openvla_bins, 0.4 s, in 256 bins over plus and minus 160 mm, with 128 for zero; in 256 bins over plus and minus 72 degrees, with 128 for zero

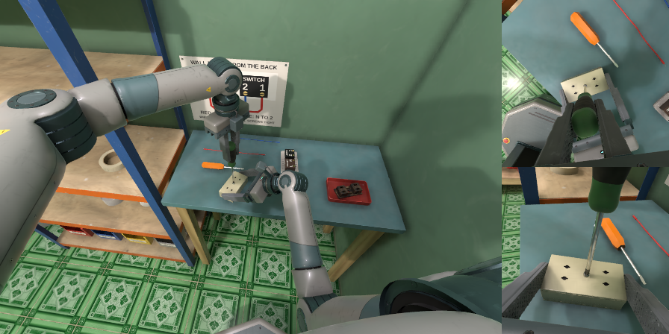R -61 66 855, -71 7 70, 49 -66 57, 109. L -63 -42 730, 0 65 76, 66 -57 49, 29. Base. Head -17 49. Camera 723, 0 -65 -76

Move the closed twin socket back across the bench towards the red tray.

128 128 128 128 128 128 198 127 127 127 128 166 172 37 128 128 128 128 128
